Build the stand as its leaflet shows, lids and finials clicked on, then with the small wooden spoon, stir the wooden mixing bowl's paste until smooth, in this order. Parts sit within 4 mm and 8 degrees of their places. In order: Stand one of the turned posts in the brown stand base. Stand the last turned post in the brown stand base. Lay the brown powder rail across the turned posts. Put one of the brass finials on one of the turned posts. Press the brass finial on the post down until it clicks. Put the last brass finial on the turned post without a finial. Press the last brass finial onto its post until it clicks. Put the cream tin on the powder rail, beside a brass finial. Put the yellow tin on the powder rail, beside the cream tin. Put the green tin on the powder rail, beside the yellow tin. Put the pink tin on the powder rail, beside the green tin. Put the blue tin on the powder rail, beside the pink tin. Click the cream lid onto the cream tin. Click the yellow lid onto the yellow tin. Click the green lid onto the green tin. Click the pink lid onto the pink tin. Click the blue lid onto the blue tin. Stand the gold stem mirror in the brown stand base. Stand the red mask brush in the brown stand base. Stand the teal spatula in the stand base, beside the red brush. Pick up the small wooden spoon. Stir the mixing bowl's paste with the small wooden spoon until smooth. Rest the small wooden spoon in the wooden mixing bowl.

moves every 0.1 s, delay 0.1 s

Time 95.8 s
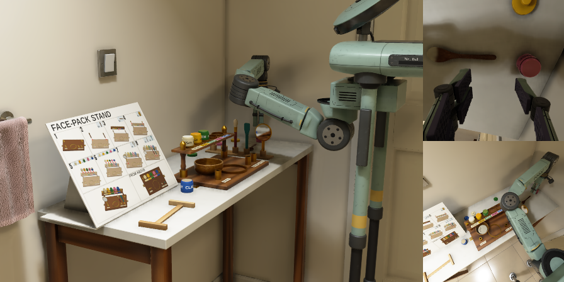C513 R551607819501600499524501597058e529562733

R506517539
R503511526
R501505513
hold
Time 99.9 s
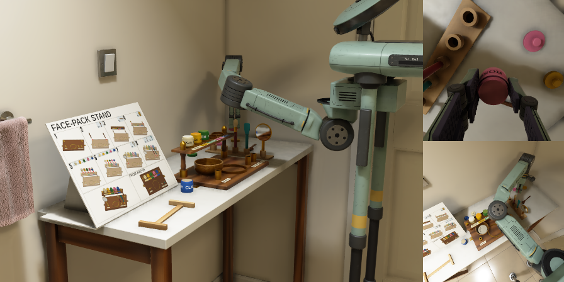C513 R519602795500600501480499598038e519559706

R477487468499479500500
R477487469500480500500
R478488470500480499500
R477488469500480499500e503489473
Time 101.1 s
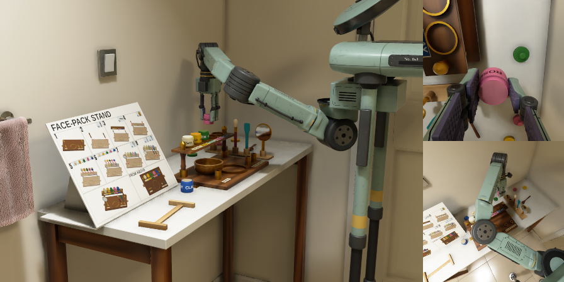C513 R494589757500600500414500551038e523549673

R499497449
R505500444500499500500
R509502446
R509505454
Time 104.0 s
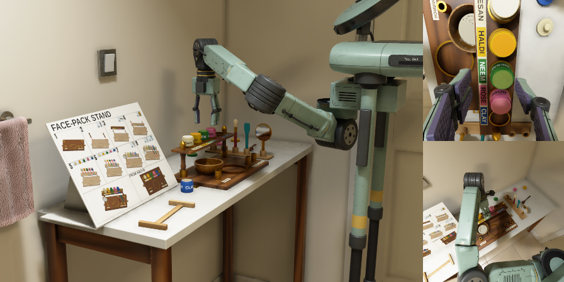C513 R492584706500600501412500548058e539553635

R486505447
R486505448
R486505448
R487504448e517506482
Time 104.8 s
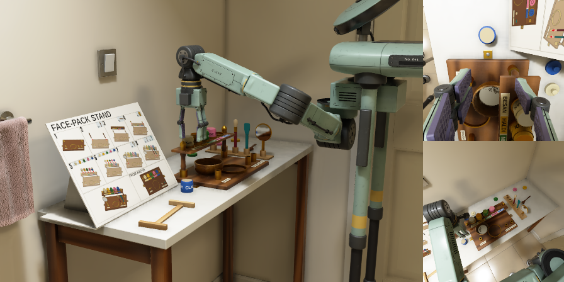C513 R481589663500600501412500548058e554557618

R491536468
R494544480
R498545491
R500536499
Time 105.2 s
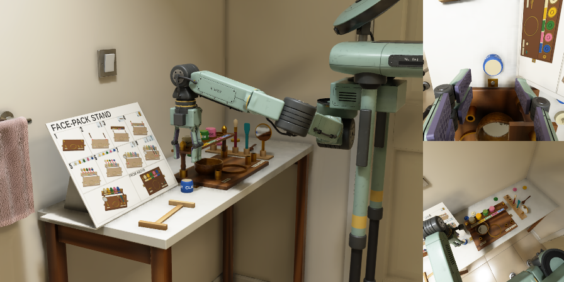C513 R478606654500600500412500548058e556567613

R500525500
R500512500
hold
hold
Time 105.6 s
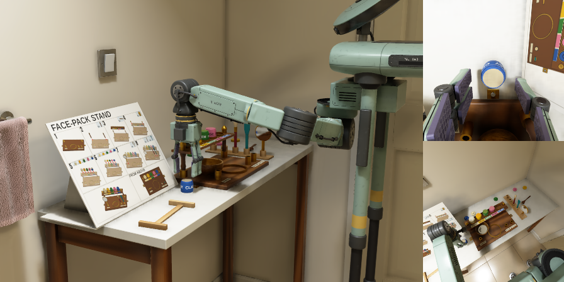C513 R478612654500600500412500548058e556570612

hold
R500507501
R501515501
R501520501
R500520500
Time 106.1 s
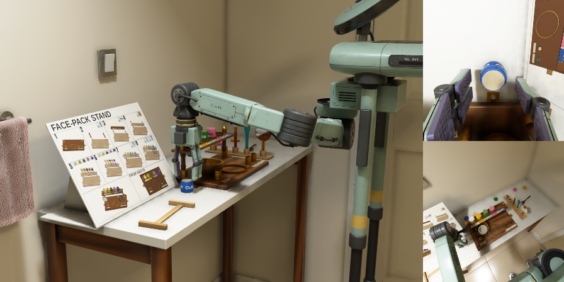C513 R478617654500600500412500548058e556572611

R500519501
R500516500
R500509500
hold
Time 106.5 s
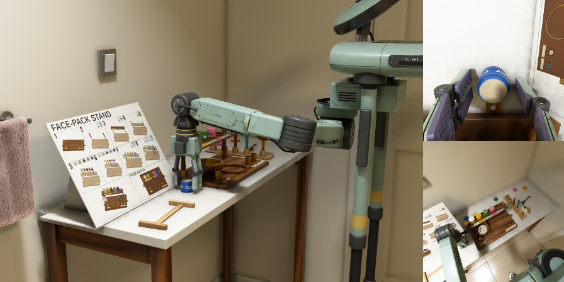C513 R478624654500600500412500548058e556575611

hold
R500500500500500500473
hold
hold
hold
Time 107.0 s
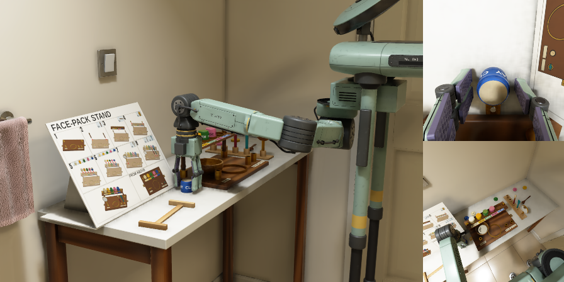C513 R478624654500600500412500548050e557576611

hold
hold
hold
hold
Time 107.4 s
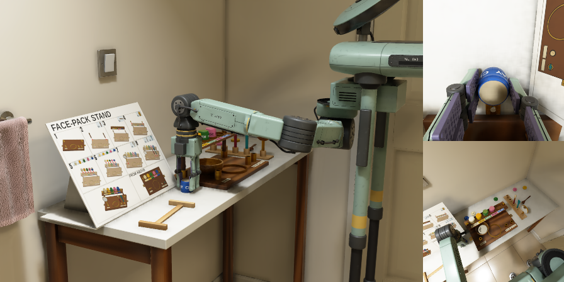C513 R478624654500600500412500548038e557576611

R500498500500500500490
R503492501
R509484504
R522477510
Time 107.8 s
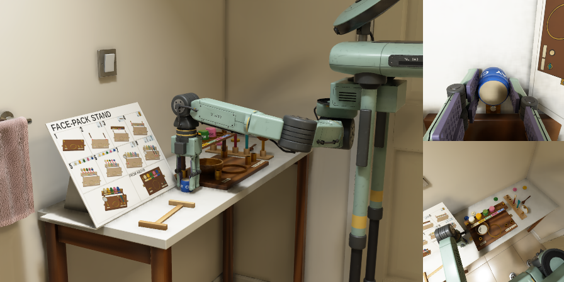C513 R479622655500600500412500548038e557574610

R535473517
R542470523
R542470527
R536470533
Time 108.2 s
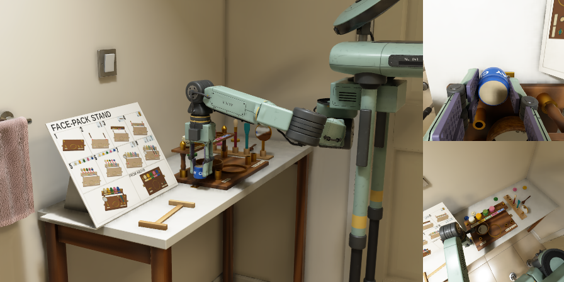C513 R493611662499600500412499548038e564568608

R529470540
R519471546
R512472551
R508473553
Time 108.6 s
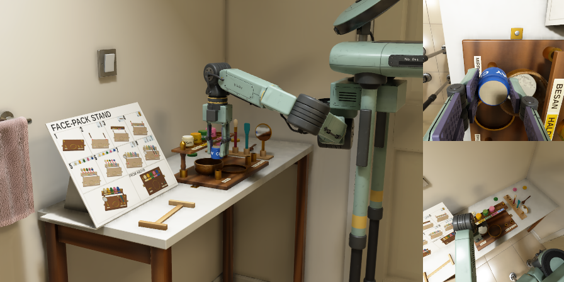C513 R504599679500600500412500548038e560558614

R506474553
R505473553e467486531
R505474552e467489533
R504476554
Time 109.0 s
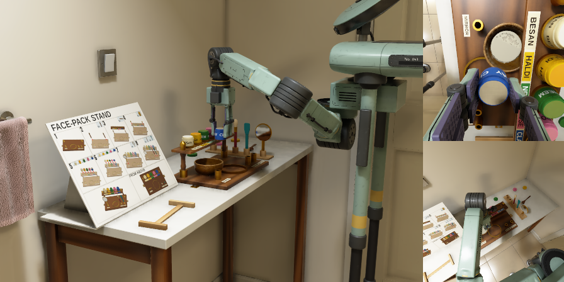C513 R506588700500600500412500548038e547551627

R503480554
R499489557
R494500556e467500544
R491512553e466510542
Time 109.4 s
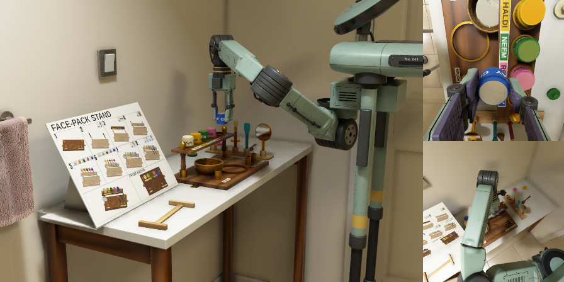C513 R507581723501600499412501548038e536545644

R491520546
R493523529
R496522513
R499514502
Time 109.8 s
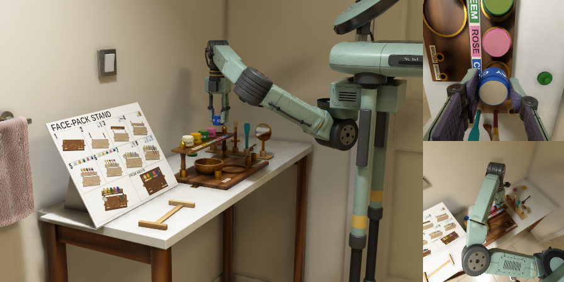C513 R504589739500600499412501548038e528549655

hold
hold
hold
R500507499
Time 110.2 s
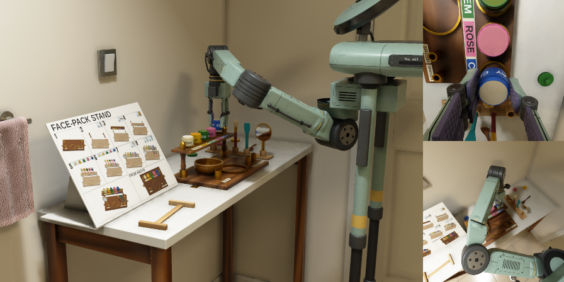C513 R504591739500600500412500548038e528550654

R500513500
R500515500
R500512500500500500515
R500507500
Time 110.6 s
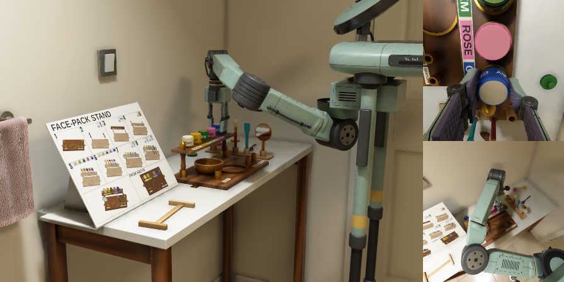C513 R504596739500600500412500548040e527552653

R500503500
hold
R500499500
R500491500
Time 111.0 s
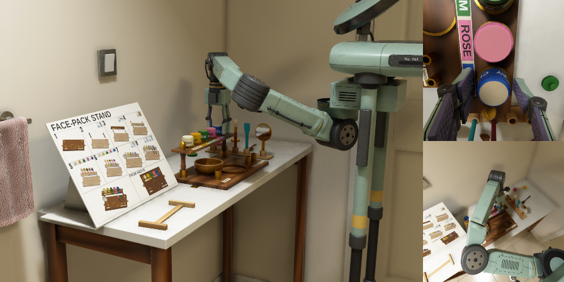C513 R504597739500600500412500548053e527552653

R500480500
R499466499
R494460497500500500481
R479471488
